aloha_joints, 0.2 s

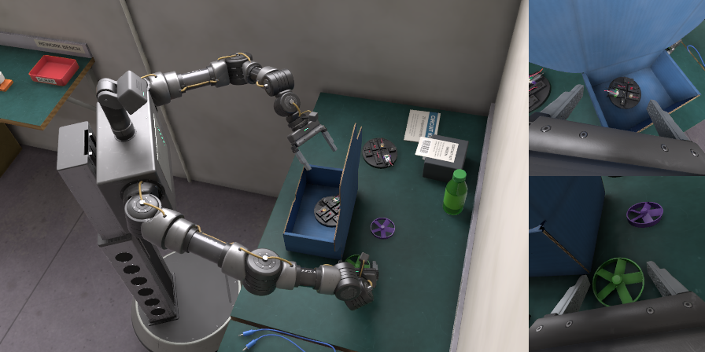R joints 79 41 -102 37 -47 60 -150, 663 -390 17, 22 77 -60, 96 -28 -1, 96. L joints 82 15 -68 86 -61 -14 -90, 634 -60 185, 35 -65 -67, -88 -48 0, 106. Torso joints 721. Base. Camera 407 -1284 1664, 2 63 -78, 97 -18 -13
[1.429, 0.256, -1.186, 1.509, -1.065, -0.237, -1.565, 0.97, 1.372, 0.724, -1.775, 0.651, -0.828, 1.050, -2.613, 0.87, 0.721, 0.000, 0.000, 0.000]

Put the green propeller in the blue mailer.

[1.429, 0.256, -1.186, 1.509, -1.065, -0.237, -1.565, 0.97, 1.372, 0.722, -1.777, 0.648, -0.826, 1.052, -2.612, 0.85, 0.721, 0.000, 0.000, 0.000]
